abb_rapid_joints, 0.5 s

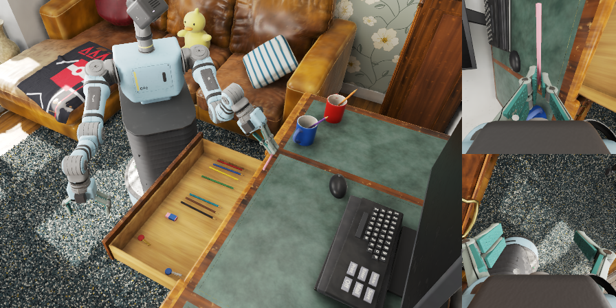R joints 69 11 45 0 -112 0, 552 -319 67, 3 -7 -100, -17 -98 7, 120. L joints 69 4 79 -24 -107 -58, 601 342 243, 56 45 -70, -40 -59 -70, 6. Torso joints 76. Camera 1423 -44 1139, -67 19 -72, 28 96 0
T_ROB_R: MoveAbsJ [69.5,10.8,45.1,-0.1,-112.4,-0.2], vmax, fine, tool0;
T_ROB_R: g_MoveTo 120.0;
T_ROB_L: MoveAbsJ [68.6,4.1,79.5,-24.3,-107.0,-58.0], vmax, fine, tool0;
T_ROB_L: g_MoveTo 6.4;
Set_torso [75.9];

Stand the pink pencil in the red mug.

T_ROB_R: MoveAbsJ [69.5,10.8,45.1,-0.2,-112.4,-0.2], vmax, fine, tool0;
T_ROB_L: MoveAbsJ [77.4,11.9,64.4,-31.7,-95.9,-75.5], vmax, fine, tool0;
T_ROB_L: g_MoveTo 0.0;
